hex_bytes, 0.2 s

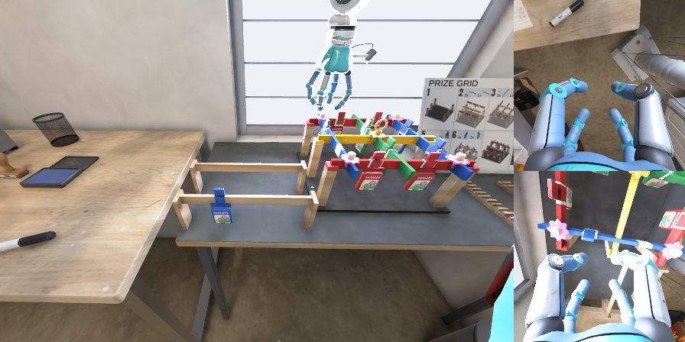R 182 158 499, -1 100 0, -58 0 -81, 48, tips 0 -31 123, 31 0 123, 0 30 123, -31 0 123. L -393 59 11, 0 100 0, 82 0 58, 48, tips 0 31 123, 31 0 123, 0 -31 123, -31 0 123. Base. Head -32 38. Camera 1141, 0 62 79, 100 0 0

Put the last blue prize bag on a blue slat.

756A508837F380E57E9DF8008008008008008008008008008008008008008008008008008009E3800800800800800800800800800800800800800800800800800
